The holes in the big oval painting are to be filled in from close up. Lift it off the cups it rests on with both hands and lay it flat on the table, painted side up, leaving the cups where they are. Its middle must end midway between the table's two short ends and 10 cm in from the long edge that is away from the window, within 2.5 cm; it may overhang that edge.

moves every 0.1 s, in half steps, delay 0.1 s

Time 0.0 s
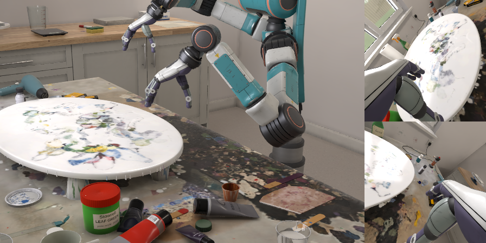C519 R461578686500600500402500518093t515490622i521603619m504605623r487605619l472601598e525540754 L492595569500600500598500482093t515510622i521397619m504395623r487394619l472399598e571605551

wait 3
Re500494500 Le506496503
R500502500e501490501 L500502500e510492504
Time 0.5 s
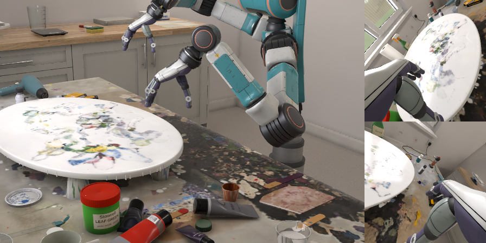C519 R460578686500600500402500518093t515490622i521603619m504605623r487605619l472601598e525540754 L492595569500600500598500482093t515510622i521397619m504395623r487394619l472398598e571605551

Re503486500 Le514490505
Re501486501 Le513490507
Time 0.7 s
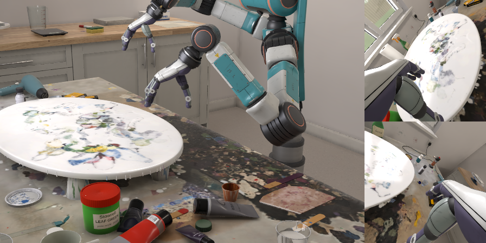C519 R460577686500600500402500518093t515490622i521603619m504605623r487605619l472601598e525539754 L492595569500600500598500482093t515510622i521397619m504395623r487394619l472398598e572604551

Re503484500 Le514488508
Re503482500 Le517486508
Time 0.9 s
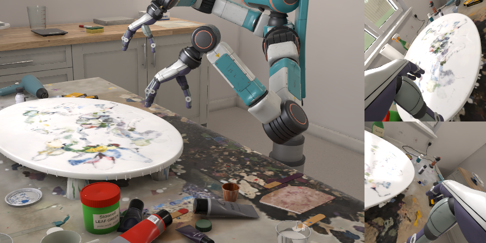C519 R460578686500600500402500518093t515490622i521603619m504605623r487605619l472601598e526536754 L492595569500600500598500482093t515510622i521397619m504395623r487394619l472398598e574602552

Re503480500 Le517484508
Re503478500 Le519484510
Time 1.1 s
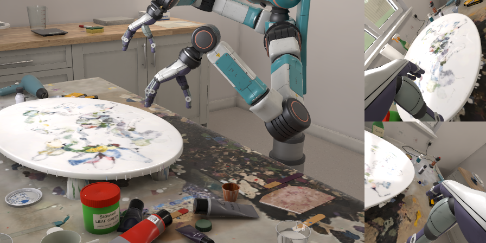C519 R460578686500600500402500518093t515490622i521603619m504605623r487605619l472601598e526534754 L492595569500600500598500482093t515510622i521397619m504395623r487394619l472399598e576600553

Re503478500 Le519482510
Re503478500 Le519480510
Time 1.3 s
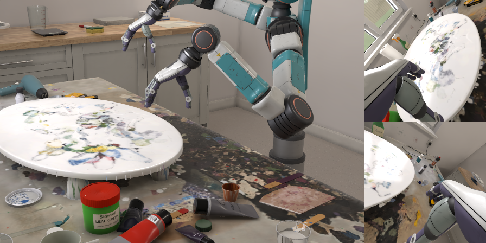C519 R460578686500600500402500518093t515490622i521603619m504605623r487605619l472601598e526531754 L492595569500600500598500482093t515510622i521397619m504395623r487394619l472399598e578598554

Re503478500 Le519480510
Re501478499 Le517480511
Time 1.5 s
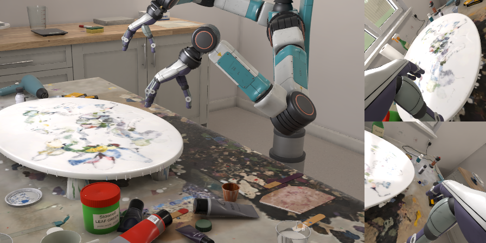C519 R460578686500600500402500518093t515490622i521603619m504605623r487605619l472601598e527529754 L492595569500600500598500482093t515510622i521397619m504395623r487394619l472399598e580596555

Re501478499 Le517480511
Re501480499 Le517480511
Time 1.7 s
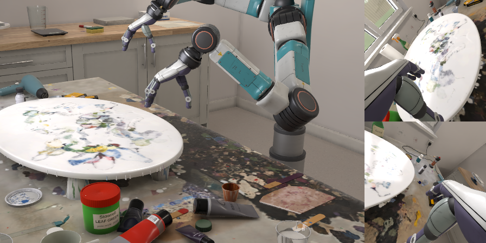C519 R460578686500600500402500518093t515490622i521603619m504605623r487605619l472601598e527527754 L492595569500600500598500482093t515510622i521397619m504395623r487394619l472398598e582594557

Re501480499 Le517478511
R503498500e501480499 L501498501e516480510
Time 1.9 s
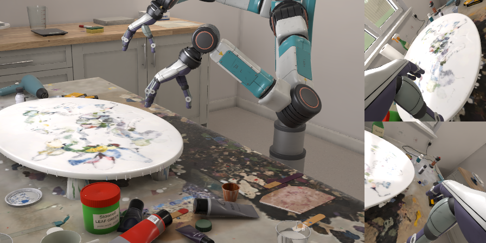C519 R460578686500600500402500518093t515490622i521603619m504605623r487605619l472601598e527524754 L492595569500600500598500482093t515510622i521397619m504395623r487394619l472398598e584591558

Re501484499 Le511484508
Re501488499 Le509488506
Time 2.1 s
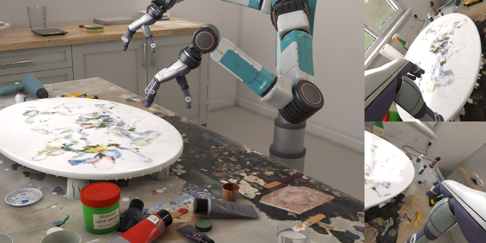C519 R460578686500600500402500518093t515490622i521603619m504605623r487605619l472601598e527523753 L492595569500600500598500482093t515510622i521397619m504395623r487394619l472399598e585589559

Re501490499 L501496499e507490504
R503496500 Le504494504
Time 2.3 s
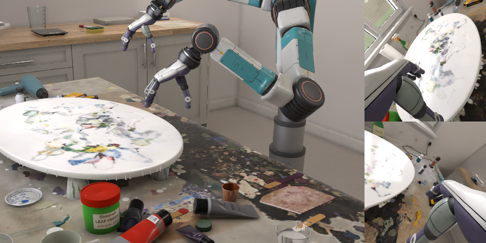C519 R460578686500600500402500518093t515490622i521603619m504605623r487605619l472601598e528521754 L492595570500600500598500482093t515510622i521397619m504395623r487394619l472399598e585588559

hold
L500500500
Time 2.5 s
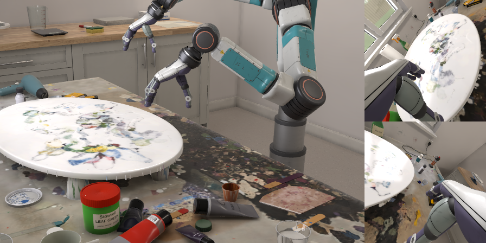C519 R461578687500600500402500518093t515490622i521603619m504605623r487605619l472601598e528521753 L492595570500600500598500482093t515510622i521397619m504395623r487394619l472399598e585588560

hold
hold
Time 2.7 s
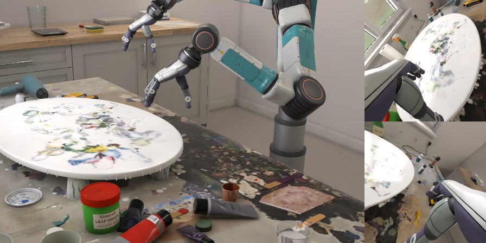C519 R460578686500600500402500518093t515490622i521603619m504605623r487605619l472601598e527521753 L492595570500600500598500482093t515510622i521397619m504395623r487394619l472398598e586588560

hold
hold
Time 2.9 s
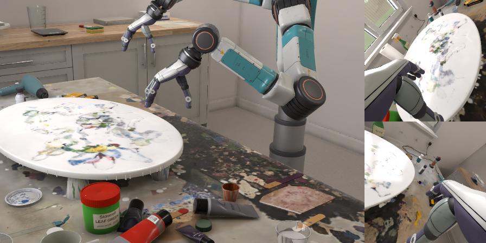C519 R461578686500600500402500518093t515490622i521603619m504605623r487605619l472601598e527521753 L493595569500600500598500482093t515510622i521397619m504395623r487394619l472399598e586588560

R500500503499502499500t500503501i500498501m500499500r500499500l500499500 L497500503497498503500t500497501i500502501m500501500r500501500l500501500
R500500503496504499500t500508501i500496501m500498500r500498500l500499501 L499498501493496504500t500492501i500504501m500502500r500502500l500501501
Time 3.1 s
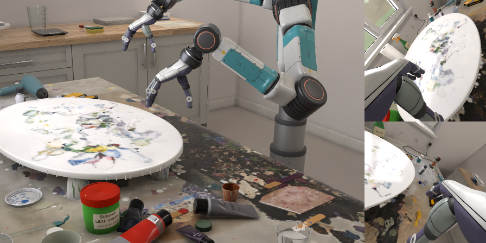C519 R461578686500600500402500518093t515490622i521603619m504605623r487605619l472601598e527521753 L493595569500600500598500483093t515510622i521397619m504395623r487394619l472399598e586588560

R500500503490508499500t500501500i500499500m501500500 L503498500489492509500t500499500i500501500m500501500r500502500
R499502501487510496500t500504500i500498500m500498500r500498500l500499501 L500500500483488512500t500496500i500502500m500502500r500502500l500501501
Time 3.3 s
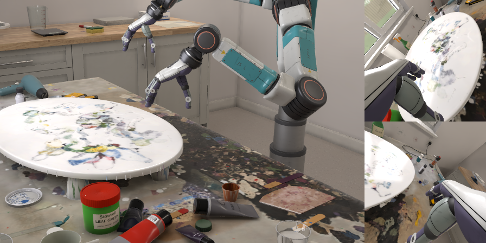C519 R461578686501600498402501520092t515495623i521600620m504604623r487604620l472601599e528522754 L492595569498600496599502484092t515505623i521400620m504396623r487396619l472399599e587589560

R499506501483512495500t500498499i500502499r500499500l500501500 L500502500478484514500t500502499i500498499l500499500
R497508500480514495500t500500499i500499501m500496500r500498500l500498501 L499504499473482516500t500500499i500501501m500503500r500502500l500502501
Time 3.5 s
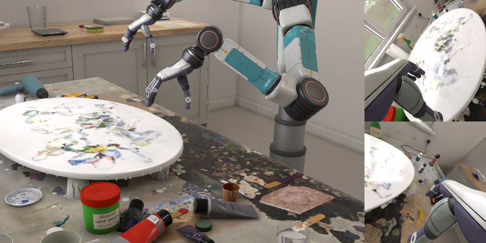C519 R460578686502600492403504524092t515495623i521600620m504603623r488603620l472600599e528523755 L492595569493599489599505489091t515505623i521400620m504397623r488397619l472400599e589590561

R497508503480514495500 L496506496471484516500
R496508501480514495500t500501500i500497501m500497500r500498500l500498501 L490508496468486513500t500499500i500503501m500503500r500502500l500502501
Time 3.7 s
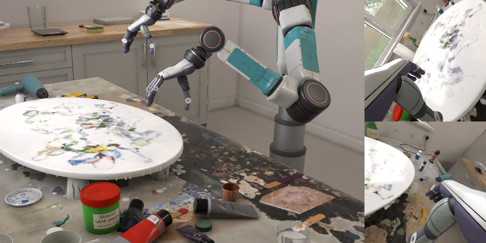C519 R460579686504599484405508529091t515495622i521601620m504601623r488602620l472599600e528525756 L492596568489597478599511495092t515505622i521399620m504399623r488398620l472401600e591592563

R496512499479516493500 L489512494466486512500
R496516499479516493500t500502500i500501500l500502499 L487516496465488510500t500498500i500499500r500501500l500498499
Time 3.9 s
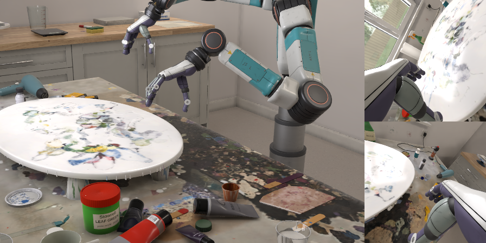C519 R460581685505597477407513533089t515495622i521599620m504600623r488600620l472598600e528528757 L490597567486593466599515499089t515505622i521401620m504400623r488400620l472402600e591593563

R497516500479514493500i500500501m500499500r500498500l500499500 L489520497463490509500i500500501m500501500r500502500l501500500
R496516501480514495500t500502500m500498500r500497500l500499501 L492522500463492509500t500498500m500502500r500503500l500501501
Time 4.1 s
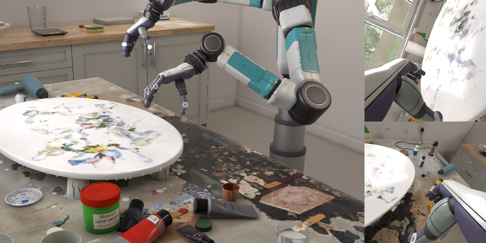C519 R459582685506595469409518537088t515496622i521600620m504599623r488600620l471599600e528530758 L489599566484587453598519501088t515504622i521400620m504401623r488400620l472401600e591594564

R494520500480516495500t500502500i500497501m500498500l500499500 L496524504463494506500i500503501m500502500l500502501
R496522499479516493500t500506500i500499500m500498500r500498500l500498501 L502524507462496502500t500494500i500501500m500502500r500502500l500503502
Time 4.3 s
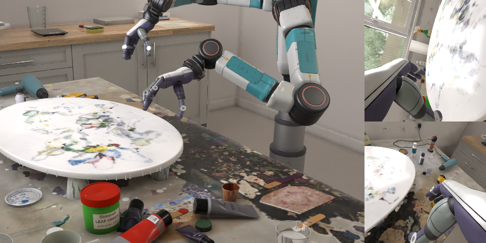C519 R458584685506592461412523541086t515497622i521598621m504598623r488598620l472598600e529533759 L488601566483579441598522501086t515503622i521402621m504402623r488402620l472402600e592595566

R496522499479514493500t500501500i500499500r500499500l500501499 L507524510460498501500t500499500i500501500l501500500
R494520500480514495500t500501500i500497501m500497500r500498500l500499500 L514522514462500499500t500498500i500503501m500503500r500502500l500502501
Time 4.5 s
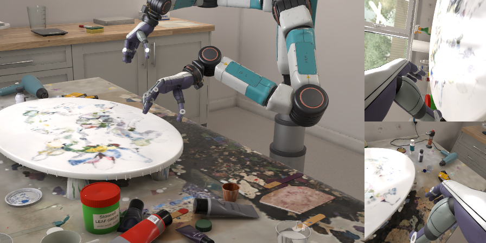C519 R458587684506588453415529544082t515500622i521597621m504597623r488597620l472597601e529536761 L488603567484569430598522499082t515500622i521403621m504403623r488403620l472404601e592596567

R497522500480516495500t500504500m500498500l500497501 L519520515463502498500t500497500m500502500l500502501
R497522500480516495500t500501500i500502499r500500499l500503499 L523518514462502496500t500499500i500498499l500501500e513498498
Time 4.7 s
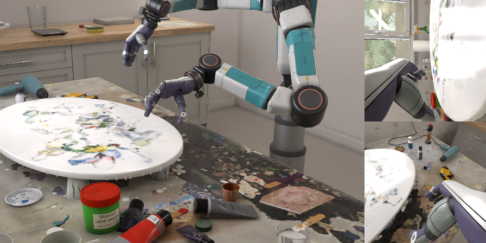C519 R457589684505584447418534546080t515500622i521596621m504595623r488596620l472597600e530539762 L490606568484559421598521496080t515500622i521404621m504404623r488404620l472404601e593597567

R497524500479514493500t500501500i500501500m500498500r500498500l500502499 L527516512460504495500t500499500i500499500m500502500r500502500l500502501e513494496
R496522501479514493500t500501500i500497501m500497500r500497500l501499501 L530512512462504493500t500499500i500503501m500503500r500502500l500503501e515492493
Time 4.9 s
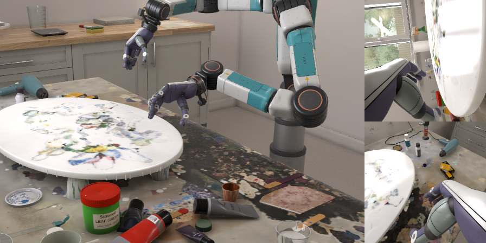C519 R457591684504580440422540548079t515502622i521596621m504595623r488595619l471598600e530542763 L492607569484547413598519492079t515498622i521403621m504405623r488405620l472405602e595596567

R497522500480516495500t500503500i500497500m500499500l501495503 L531510511465506491500t500497500i500503500m500501500r500502500
R499522499480516495500t500510500i500495501m500498500r500498500l501494503 L533508509466508489500t500489500i500505501m500503500r500502500l500502501
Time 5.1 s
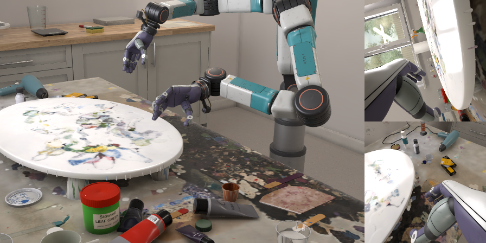C519 R456594684503575433426546549076t515503622i521594622m504593623r488593619l472597601e531545764 L496608570483534408598514487076t516498622i521406622m504407623r488407620l472407603e597595566

R499524499480514495500t500501500i500498500m500498500l500503499 L533506509464508488500t499499500i500502500m500502500l500499500
R497524503479514493500t499500500i500499500m500499500r500498500l500502499 L533506509464508488500t499500500i500501500m500501500r500503500l500501500
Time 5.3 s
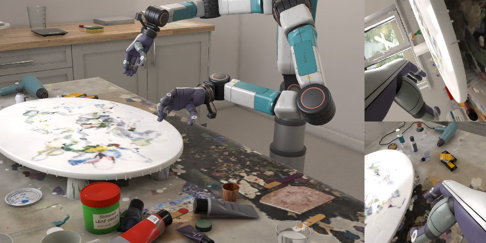C519 R456596683501571429429550549072t515506622i521593622m504593623r488592619l472594602e532546764 L498608571482526405598510484072t516494622i521407622m504407623r488407620l472408603e598594565

R497524503479516493500t500507500i500494501m500495500l500499500 L531506508467510485500i500502500m500502500r500502500l500502501
R497522500480516495500t500499500i500497501m500498500l500498501 L531506505467510485500t500501500i500503501r500501500l501500500
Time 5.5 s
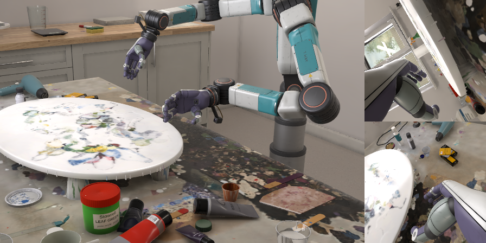C519 R455599683498563423434557549070t515506622i521592622m504591623r488591619l472596601e533551766 L502609572479511403598501479071t515494622i521408622m504409623r488409620l472408603e601591563

R499522499480514495500t500498500i500497501m499500500r500498500l500497502 L531506505467512485500t500499500i500504501m500501500r500502500l500501500
R497524500479514493500t500501500i500496500m499500500r500497500l500495502 L531508505467514485500t500494500i500507501m500502500r500503500l500503501
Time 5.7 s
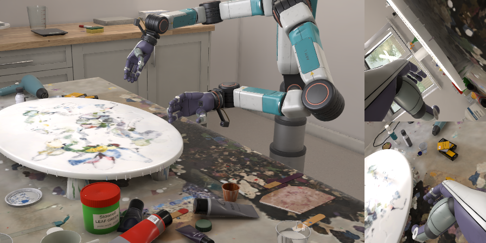C519 R455601683494557418438562548065t515509622i521588623m504589623r488591619l472594602e534554766 L506609573475500403597492475069t515494622i521411623m504410623r488410620l472408603e602588561

R499524501479516493500t500500499i500499500m500498500l500501499 L528506505469514486500t500498500i500502500m500503500l500501501e507464476
R499524501480516495500t500503500i500499500r500498500l500501500 L527510504469514486500t500498500i500501500m500501500r500502500l500502501
